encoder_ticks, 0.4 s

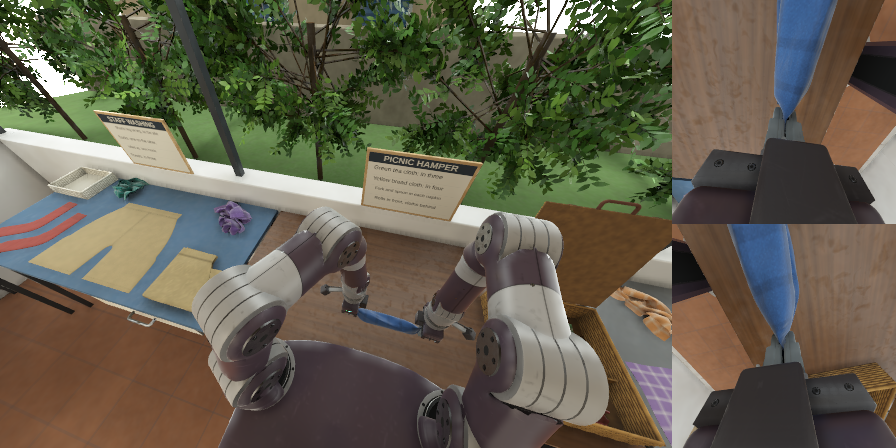R joints 1 26 42 116 8 -5 -95, 309 -196 183, 1 -1 -100, 100 -6 1, 7. L joints -29 14 63 90 0 12 -63, 319 45 183, 0 0 -100, -100 4 0, 6. Torso joints 885. Base. Head 15 48. Camera 18 20 959, 64 17 -74, 26 -97 0
2058,2342,2525,3371,2134,1995,968,7,1718,2209,2763,3077,2048,2187,1326,6,885,0,0,2048,2219,2595

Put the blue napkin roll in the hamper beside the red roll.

2058,2342,2524,3370,2135,1996,967,6,1718,2209,2763,3077,2050,2187,1324,5,885,-1,-10,2048,2218,2595
